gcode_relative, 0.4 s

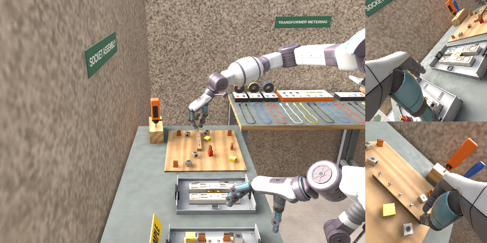R 753 -395 912, 0 0 -100, 94 35 0, 0, tips 21 43 153, 24 71 155, 9 55 91. L 557 345 971, 31 -4 -95, -84 45 -30, 119, tips 21 14 152, 30 -130 154, 6 -130 154. Base. Camera 697 1068 1592, 9 -91 -41, -100 -9 -1

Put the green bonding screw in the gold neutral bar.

T1 G91 G1 X-10.9 Y69.3 Z22.8 A0.0 B0.2 C9.7 S0.0
T1 M100 (thumb) 0.0 1.5 0.1
T1 M100 (index) 0.1 -1.9 0.2
T1 M100 (middle) 0.0 0.1 -1.1
